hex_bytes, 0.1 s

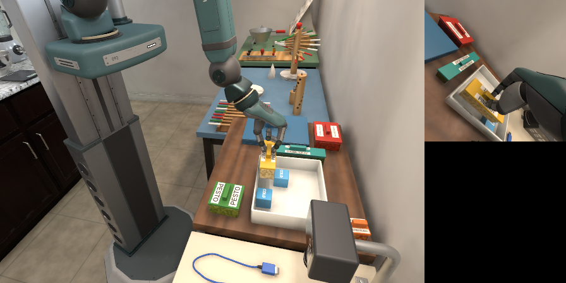R 123 412 535, -3 99 -14, 97 -1 -24, 1, tips 16 36 124, 16 59 125, 6 45 64. Base. Camera 538, -4 58 82, 100 7 0

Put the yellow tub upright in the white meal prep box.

8077EC8697F1801820FFF800800800800800800800800800800800800
